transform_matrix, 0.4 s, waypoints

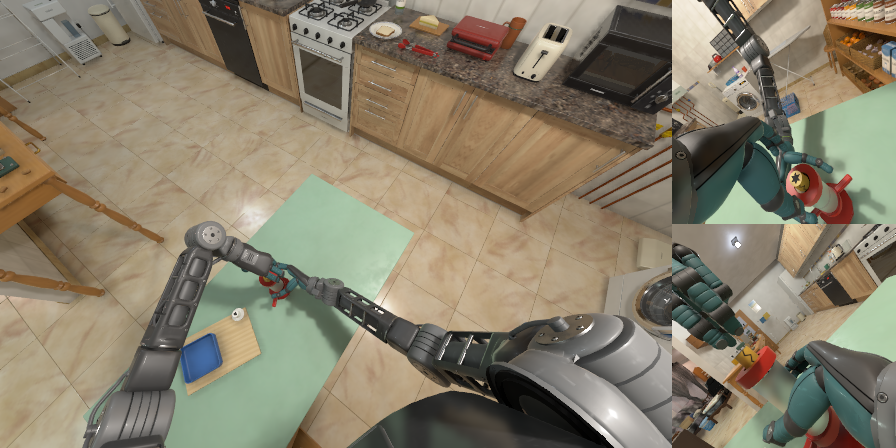R 474 81 927, 19 96 -20, 98 -19 0, 75, tips 15 2 124, 21 92 125, 4 92 125, -12 93 122. L 476 72 1040, 0 -1 -100, 73 69 0, 71, tips 15 -4 125, 23 -90 126, 6 -90 125, -10 -41 66. Base. Camera 214 -32 1740, 38 -23 -90, -51 -86 0
right matrix: 0.040 0.982 0.187 0.474 0.195 -0.191 0.962 0.081 0.980 -0.002 -0.199 0.927; gripper: 0.075; thumb: 0.015 0.002 0.124; index: 0.021 0.092 0.125; middle: 0.004 0.092 0.125; ring: -0.012 0.093 0.122
left matrix: -0.686 0.727 0.005 0.476 0.727 0.686 -0.008 0.072 -0.010 -0.002 -1.000 1.040; gripper: 0.071; thumb: 0.015 -0.004 0.125; index: 0.023 -0.090 0.126; middle: 0.006 -0.090 0.125; ring: -0.010 -0.041 0.066
base: 0.000 0.000 0.000

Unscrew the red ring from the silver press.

right matrix: 0.041 0.982 0.187 0.479 0.199 -0.191 0.961 0.111 0.979 -0.003 -0.203 0.920; gripper: 0.076; thumb: 0.015 0.001 0.124; middle: 0.004 0.091 0.125
left matrix: 0.029 1.000 0.000 0.476 0.999 -0.029 -0.014 0.071 -0.014 0.001 -1.000 1.042; gripper: 0.072; thumb: 0.015 -0.004 0.124; index: 0.024 -0.090 0.126; middle: 0.006 -0.091 0.125
